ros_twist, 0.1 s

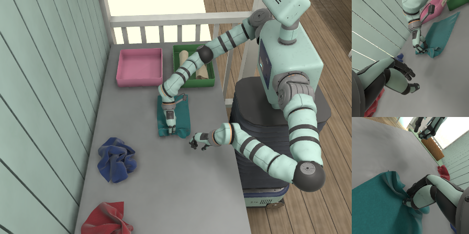R 501 114 13, 0 1 -100, 0 100 1, 2, tips 13 29 104, 17 44 105, 3 44 105. L 389 272 103, 8 -4 -100, -90 42 -9, 18, tips 13 -24 104, 18 -54 105, 4 -55 105. Base. Camera 483 920 1067, 0 -65 -76, -100 2 -2

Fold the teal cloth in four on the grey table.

right_twist: {linear: {x: -0.003, y: -0.004, z: 0.016}, angular: {x: 0.00, y: 0.00, z: 0.00}}
right_gripper: {position: 0.000}
right_thumb: {thumb_x: -0.011, thumb_y: -0.019, thumb_z: 0.003}
right_index: {index_x: -0.001, index_y: 0.010, index_z: 0.002}
right_middle: {middle_x: -0.001, middle_y: 0.001, middle_z: 0.010}
left_twist: {linear: {x: 0.000, y: 0.000, z: 0.000}, angular: {x: 0.00, y: 0.00, z: 0.00}}
left_gripper: {position: 0.018}
left_thumb: {thumb_x: 0.000, thumb_y: 0.000, thumb_z: 0.000}
left_index: {index_x: 0.000, index_y: 0.000, index_z: 0.000}
left_middle: {middle_x: 0.000, middle_y: 0.000, middle_z: 0.000}
cmd_vel: {linear: {x: 0.000, y: 0.000}, angular: {z: 0.00}}
